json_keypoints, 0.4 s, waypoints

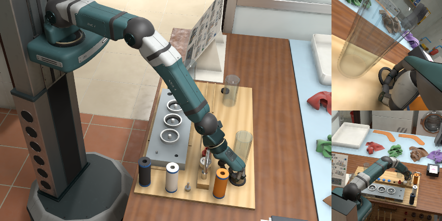R 773 -100 8, 0 0 -100, 99 -16 0, 0, tips 18 36 106, 19 53 107, 6 43 68. Base. Camera 923 -1009 1096, -31 68 -66, 90 43 3
{"arm": {"points": [772.5, -99.9, 127.8, 762.9, -98.4, 7.7, 782.7, -101.6, 7.8], "thumb": [17.7, 36.3, 105.9], "index": [19.3, 53.1, 107.4], "middle": [6.3, 43.5, 67.6]}, "base": [0.0, 0.0, 0.000]}

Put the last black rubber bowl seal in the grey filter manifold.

{"arm": {"points": [772.3, -99.5, 137.0, 762.5, -98.2, 17.0, 782.3, -101.4, 17.0], "thumb": [18.3, 39.5, 104.5], "index": [19.1, 50.1, 106.2], "middle": [6.3, 44.5, 63.0]}}
